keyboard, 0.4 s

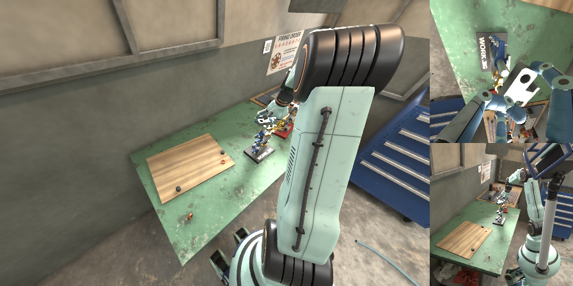R 282 475 582, -4 98 21, -15 -22 97, 89, tips 0 27 98, 59 29 146, -57 32 146. Base. Head -37 47. Camera 709, 0 73 69, 100 0 0

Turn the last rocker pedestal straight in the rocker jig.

> d10 r25 s1 q19 x15 thumb 0 1 2 index -10 4 0 middle 3 1 0
